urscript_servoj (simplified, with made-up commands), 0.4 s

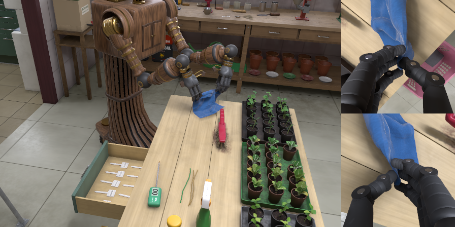R joints 23 -10 109 3 -113 37, 586 -139 882, 31 22 -92, 82 -55 15, 0, tips 0 -10 145, 23 -2 145, 0 7 148, -23 -1 145. L joints 43 -15 73 10 -113 -18, 648 24 882, 0 -36 -93, -84 51 -20, 0, tips 0 11 145, 23 3 145, 0 -6 148, -23 4 145. Torso joints 695. Camera 1383 -1514 1767, -49 69 -53, 81 59 2
right: servoj([0.4010, -0.1684, 1.8999, 0.0566, -1.9708, 0.6385])
right: rq_move(255)
right: set_thumb([0.000, -0.010, 0.145])
right: set_index([0.023, -0.002, 0.145])
right: set_middle([0.000, 0.007, 0.148])
right: set_ring([-0.023, -0.001, 0.145])
left: servoj([0.7542, -0.2662, 1.2664, 0.1792, -1.9639, -0.3228])
left: rq_move(255)
left: set_thumb([0.000, 0.011, 0.145])
left: set_index([0.023, 0.003, 0.145])
left: set_middle([0.000, -0.006, 0.148])
left: set_ring([-0.023, 0.004, 0.145])
set_torso([0.695])

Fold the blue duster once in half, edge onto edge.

right: servoj([0.3428, -0.1604, 1.9847, 0.1251, -1.9696, 0.6710])
right: rq_move(254)
right: set_thumb([0.000, -0.001, 0.141])
right: set_middle([0.000, -0.001, 0.145])
right: set_ring([-0.023, -0.002, 0.145])
left: servoj([0.6524, -0.2429, 1.4435, 0.2631, -1.9733, -0.3154])
left: set_thumb([0.000, 0.001, 0.141])
left: set_middle([0.000, 0.003, 0.144])
left: set_ring([-0.023, 0.003, 0.145])
